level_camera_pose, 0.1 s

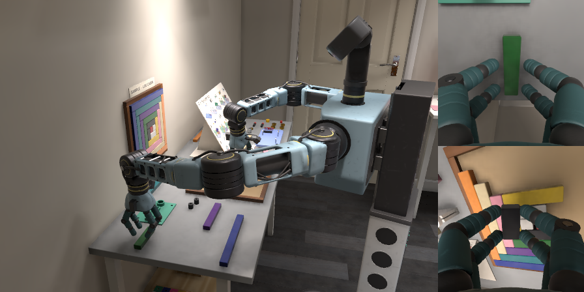R 83 593 1288, 13 96 24, -45 28 -85, 20, tips 19 -18 130, 19 18 131, -19 18 131, -19 -18 131. L -238 635 885, 0 100 0, 96 0 -27, 28, tips 18 22 131, 19 -22 131, -19 -22 131, -19 22 131. Base. Camera 675, -1 38 92, 100 1 0
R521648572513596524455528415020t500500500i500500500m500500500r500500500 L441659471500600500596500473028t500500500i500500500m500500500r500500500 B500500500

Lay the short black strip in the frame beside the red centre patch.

R513649556507594533481534408005t500504499i500493498m500495498r500505499 Lt500499500r500499500
